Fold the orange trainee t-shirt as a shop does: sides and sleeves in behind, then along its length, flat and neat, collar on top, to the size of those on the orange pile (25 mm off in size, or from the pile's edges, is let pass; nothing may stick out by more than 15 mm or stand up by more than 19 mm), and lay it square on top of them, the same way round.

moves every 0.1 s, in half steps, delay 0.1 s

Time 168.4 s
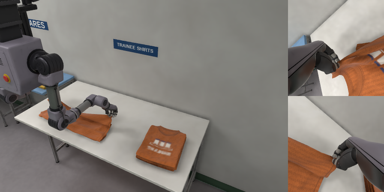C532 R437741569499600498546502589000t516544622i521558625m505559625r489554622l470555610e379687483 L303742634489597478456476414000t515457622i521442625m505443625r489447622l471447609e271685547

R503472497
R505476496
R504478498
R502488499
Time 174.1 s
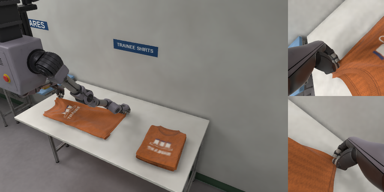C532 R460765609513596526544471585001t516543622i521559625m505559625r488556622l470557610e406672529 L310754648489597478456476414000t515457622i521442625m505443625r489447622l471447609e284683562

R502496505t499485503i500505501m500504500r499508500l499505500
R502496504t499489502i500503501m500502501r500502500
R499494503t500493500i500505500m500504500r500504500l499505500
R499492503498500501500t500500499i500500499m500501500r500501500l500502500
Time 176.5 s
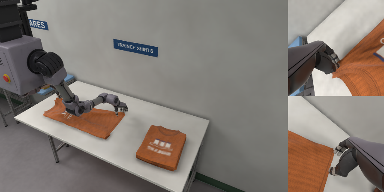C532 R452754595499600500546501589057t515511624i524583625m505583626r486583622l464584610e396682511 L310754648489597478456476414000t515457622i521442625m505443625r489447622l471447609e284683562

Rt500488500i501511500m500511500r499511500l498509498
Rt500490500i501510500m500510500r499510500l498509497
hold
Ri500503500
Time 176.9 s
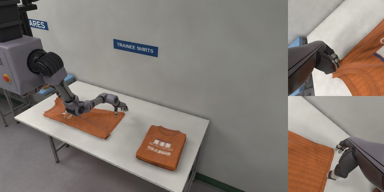C532 R452754595499600500546501589082t515498624i525596625m505595626r485596622l462594607e396682511 L310754648489597478456476414000t515457622i521442625m505443625r489447622l471447609e284683562

hold
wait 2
R507500490500492500500t500504500i500497500m500497500r500497500l502493503
R514500483500486500500t500506500i500495500m500496500r500496500
R519498474500482500500m500496500r500496500
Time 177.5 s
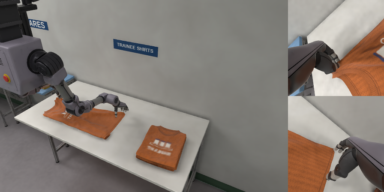C532 R453754594499600500543500590080t515500624i525595625m505595626r485595622l462592608e397683510 L310754648489597479456476414000t515457622i521442625m505443625r489447622l471447609e284683562

R518498472500480500500t500505500i500495500m500495500r500496500
R522500470500476500500i500495500m500495500r500496500
R525500467500474500500t500503500i500499500m500500499r500495500
R527500464500472500500t501513500i500494500m500497499
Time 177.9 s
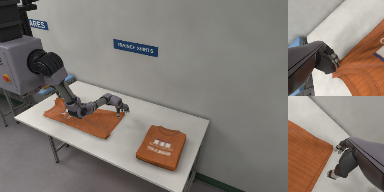C532 R457754588500600500527500596069t515505624i524588625m505589626r485590622l463588609e404683504 L310754648489597478456476414000t515457622i521442625m505443625r489447622l471447609e284683562

R526504460500470500500t500503500i500499500m500499500r500499500
R527504462500468500500t500498500
R527504462501470502500
R527504462501468502500
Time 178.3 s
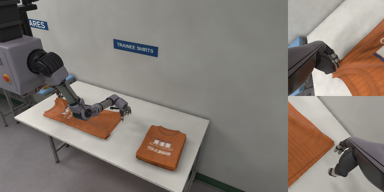C532 R463754579500600500505500600064t515509624i524587625m505588625r486588622l463588609e413681498 L310754648489597478456476414000t515457622i521442625m505443625r489447622l471447609e284683562

R524506461500468500500r500499500
R524508461500468500500
R523508463500470500500
R523508468500472500500
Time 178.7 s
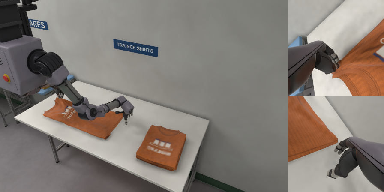C532 R468756571500600500481500598066t515506624i524587625m505588625r486587622l463588609e422678495 L310754648489597478456476414000t515457622i521442625m505443625r489447622l471447609e284683562

R521510469500474500500
R518510472500476500500
R515508474500478500500
R514508476498480501500
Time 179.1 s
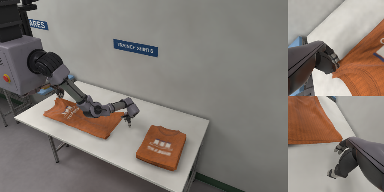C532 R472758564501600501462500593066t515506624i524587625m505588625r486587622l463588609e428674497 L310754648489597478456476414000t515457622i521442625m505443625r489447622l471447609e284683562

R511508482498484501500
R505504491
hold
R499500498500500500500
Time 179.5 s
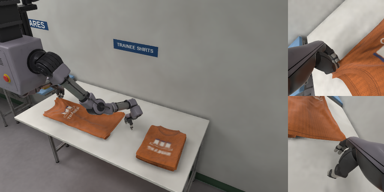C532 R474759561501600500454500589066t515506624i524587625m505588625r486587622l463588609e430672499 L310754648489597479456476414000t515457622i521442625m505443625r489447622l471447609e284683562

hold
hold
hold
hold
hold
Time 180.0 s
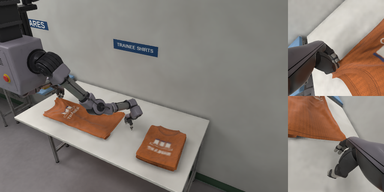C532 R474759561501600500454500589066t515506624i524587625m505588625r486587622l463588609e430672499 L310754648489597478456476414000t515457622i521442625m505443625r489447622l471447609e284683562

R495496509500504500500t500497500i500503500m500502500r500503500l500502499
R489490518500508500500
R483488525500510500500m500502500
R480486529500514500500
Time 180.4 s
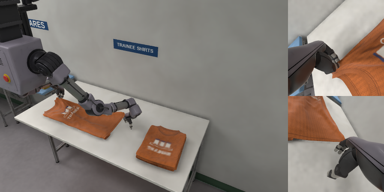C532 R472757564501600500458500591071t515504624i524590625m505590625r485590622l464586610e428674498 L310754648489597478456476414000t515457622i521442625m505443625r489447622l471447609e284683562

R480486533500516500500
R476486535500516500500
R475486537500516500500
R474488540500518500500
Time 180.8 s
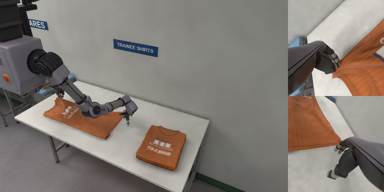C532 R467754572501600500470500595072t515504624i524590625m505590625r485590622l464586610e423677498 L310754648489597478456476414000t515457622i521442625m505443625r489447622l471447609e284683562

R473490543500520500500
R471490544500520500500
R471492544500520500500
R471496544502522499500
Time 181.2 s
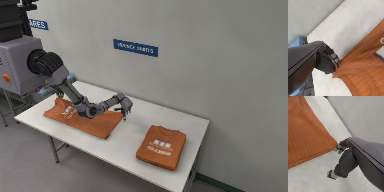C532 R461752581500600500485500599072t515504624i524590625m505590625r485590622l464586610e415680501 L310754648489597478456476414000t515457622i521442625m505443625r489447622l471447609e284683562

R473498543502522499500
R474502540500520500500
R477504537500520500500
R479508536500522500500
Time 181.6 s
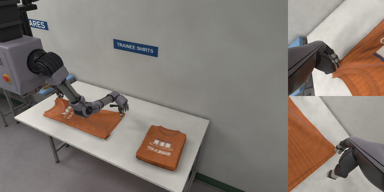C532 R456752590500600500501500600072t515504624i524590625m505590625r485590622l464586610e408681507 L310754648489597479456476414000t515457622i521442625m505443625r489447622l471447609e284683562

R479512531500520500500
R482512528499520498500
R485514524499520498500
R487518519502518499500
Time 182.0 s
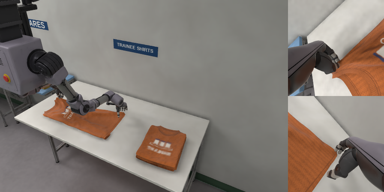C532 R452755596500600500517500599072t515504624i524590625m505590625r485590622l464586610e402681513 L310754648489597479456476414000t515457622i521442625m505443625r489447622l471447609e284683562

R489520514500518500500
R492520510500516500500
R493518510500514500500
R498518505499514498500
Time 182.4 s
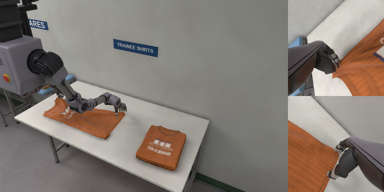C532 R450759599499600500528500596072t515504624i524590625m505590625r485590622l464586610e400680516 L310754648489597479456476414000t515457622i521442625m505443625r489447622l471447609e284683562

R499516503499512498500
R497516503502510499500
hold
hold
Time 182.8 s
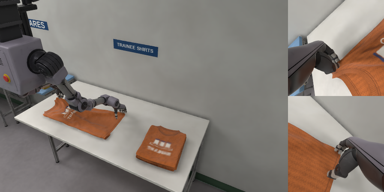C532 R449762600500600500535500594072t515504624i524590625m505590625r485590622l464586610e399680518 L310754648489597479456476414000t515457622i521442625m505443625r489447622l471447609e284683562

hold
hold
hold
R500506500
R500512500
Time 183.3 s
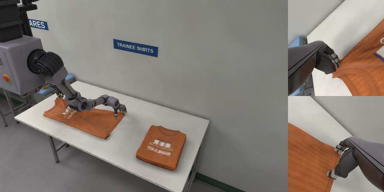C532 R449763600500600500535499594072t515504624i524590625m505590625r485590622l464586610e399679518 L310754648489597478456476414000t515457622i521442625m505443625r489447622l471447609e284683562

R500516500
R500516500
R500516500
R500516500
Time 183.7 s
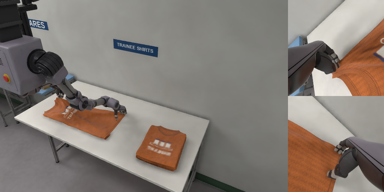C532 R449766600500600500535499594072t515504624i524590625m505590625r485590622l464586610e400678520 L310754648489597479456476414000t515457622i521442625m505443625r489447622l471447609e284683562

R500514500
R499514498
Rm500501500
R497510493
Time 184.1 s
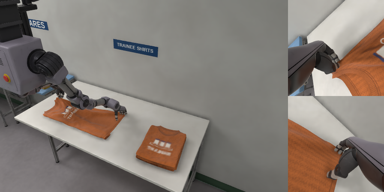C532 R450767601501600502535498594073t515502624i524589625m505589625r485590622l464586610e401678522 L310754648489597479456476414000t515457622i521442625m505443625r489447622l471447609e284683562

R497508493i500501500
Rt500502500
Rm500501500
R498506495
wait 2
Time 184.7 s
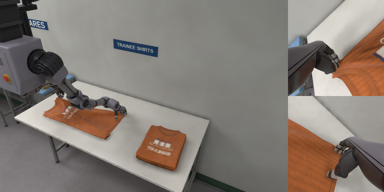C532 R450767600501600501535499594073t515503624i524591625m505591625r485590622l464586610e400678521 L310754648489597479456476414000t515457622i521442625m505443625r489447622l471447609e284683562

R498508496
hold
Rt500502501
hold
Rm500500501
hold
Rt500502500i500500501
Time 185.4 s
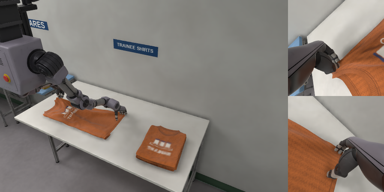C532 R450767600500600501535499594072t515503625i524590625m505590626r485590622l464586610e401678522 L310754648489597479456476414000t515457622i521442625m505443625r489447622l471447609e284683562

Rt500504500i500496501m500499500r500497500l500501500
Rt500515500i499491500m500496499r501494500l500498500
R498508495t501526498i499485499m500493499
Rt502530496i499483499m500491499r500495500l501497499
R495508494t502521496i499485498m500490499r501494500l501495499
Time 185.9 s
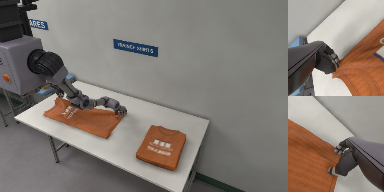C532 R450767600501600501535499594041t516525624i523579625m505583625r486584622l464584610e401678522 L310754648489597479456476414000t515457622i521442625m505443625r489447622l471447609e284683562

Rt500508498i499488499m500489500r501492500l502493499
R496508491t499499500r501492500l501494500
R496506491t499492502i500501501m500499501r500498500l500498500
R495506489t499489503i500504501m500501501r500499500l500499500
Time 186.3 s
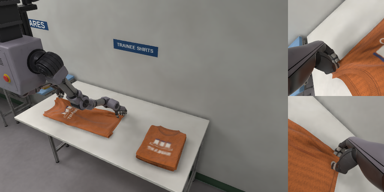C532 R450767600501600501535498594025t516531622i522569624m505573625r487576622l466577609e400678521 L310754648489597479456476414000t515457622i521442625m505443625r489447622l471447609e284683562

Rt499484502i501510501m500506501r500503500l499503500
R496508491t499491502i500504501m500500501r500498500l500499500
R496508491t500489501i501508501m500503500r500502500l500502500
R496508491i500505501m500501500r500499500l500499500
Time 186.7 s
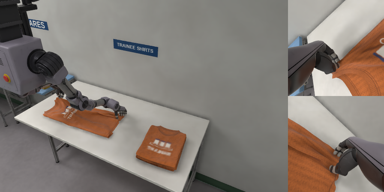C532 R449767599501600501535499594042t515519625i523574625m505576626r487576622l466577609e400679520 L310754648489597479456476414000t515457622i521442625m505443625r489447622l471447609e284683562

R494508492t500492500i501507501m500503500r500502500l500502500
R494508492t500496500i500503500m500500499r500499500l500499500
R494508492m500499500
R494508492t500502500i500498500m500498500r500497500l501497500
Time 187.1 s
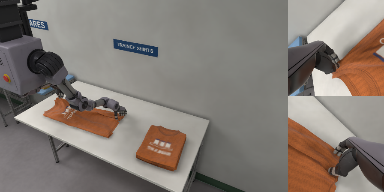C532 R449767598501600501535499594050t515513625i523578625m505578625r487577622l466577609e399679519 L310754648489597478456476414000t515457622i521442625m505443625r489447622l471447609e284683562

R494508492i500499500m500501500r500497500l501496500
R494508492t501515498i499492499m500497499r500496500l501496500
R495510489t502526495i499486498m500494499
Rt502532491i499482497m500491498r500497500l500498500
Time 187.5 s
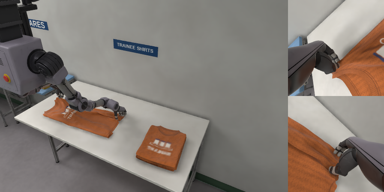C532 R449767598501600501535499594033t516526623i523573625m505575624r487573622l466573609e399680518 L310754648489597479456476414000t515457622i521442625m505443625r489447622l471447609e284683562

R496508491t502525492i499484497m500490499r500495500l501496500
R496508491t501515494i499488497m500491498r501493500l501493500
R496506491t500506499m500493500r501493500l502492500
Rt500502500i499493499m500495500r501494500l501493500
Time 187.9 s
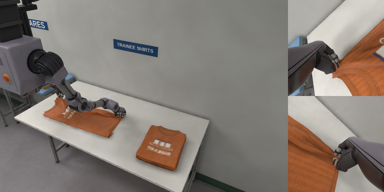C532 R449767597501600501535499594003t517546618i522562623m505565623r488566622l468567609e399680517 L310754648489597479456476414000t515457622i521442625m505443625r489447622l471447609e284683562

R495508494t500501501r500495500l501495500
R494510492t500500501r500496500l501497500
R495510489i500494499m500497500r500496500l501497500
R494510487t500504499i499494499m500496500
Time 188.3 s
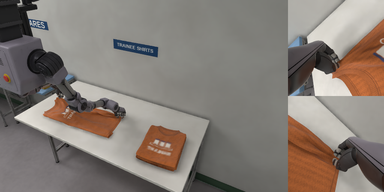C532 R448767596501600501535498594003t516544620i522560624m505562624r488560622l469561609e398680517 L310754648489597479456476414000t515457622i521442625m505443625r489447622l471447609e284683562

Rt500506498i499493498l500498500
R495510489t501511496i499490497m500495499r500498500l500498500
R494510487t502514494i499488496m500494498
R492510488t502515494i499487496m500494498l500498500
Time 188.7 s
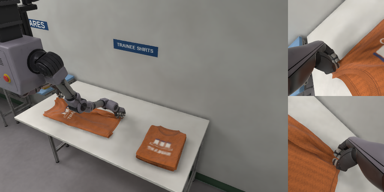C532 R448767596501600502535498594001t516544620i522560624m505561624r488558622l469559609e398681516 L310754648489597479456476414000t515457622i521442625m505443625r489447622l471447609e284683562

R492510488t502516493i499486496m500493498r500498499
R492510488496500502500t502517492i499485495m500493498l500498500
Ri499484494m500492497r500498500
R494512487t502518491m500492497r500498500l500498500
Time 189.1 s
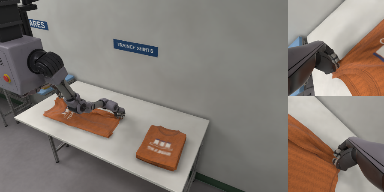C532 R448767595501600501535499594000t516544621i522560625m505560624r488556621l470557609e397681515 L310754648489597479456476414000t515457622i521442625m505443625r489447622l471447609e284683562

Ri499484494r500498500
R493510490
Ri499483494m500492497l500499500
Rt502519491r500499500
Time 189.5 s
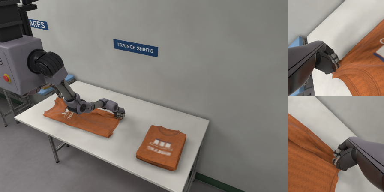C532 R448767595501600501535499594000t516544621i522559625m505559625r489554622l470555609e397681514 L310754648489597479456476414000t515457622i521442625m505443625r489447622l471447609e284683562

hold
Rm500492497r500499500l500499500
Rr500499500
Ri499483493
Rt502520490
hold
R496508491
R495500489495502502500 L495494494498500501500
R496488486m500491496 L492488488
R497478488495502502500r500499500 L492482486498500501500
